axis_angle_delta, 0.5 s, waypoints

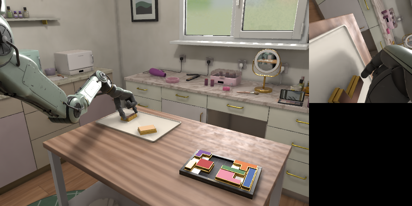R 810 31 37, -6 -47 -88, 99 -13 0, 56, tips 19 4 149, 19 107 150, 8 52 89, -13 49 80. Base. Camera -239 -572 520, 87 37 -33, 39 -92 -3

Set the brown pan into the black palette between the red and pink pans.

position: 0.0 0.0 -0.6; rotation: 0.45 -0.84 0.28 0.2; gripper: 5.0; thumb: 0.0 0.5 0.0; index: 0.0 -0.5 0.0; middle: 0.0 0.0 0.0; ring: 0.0 0.0 0.1
base: 0.0 0.0 0.0
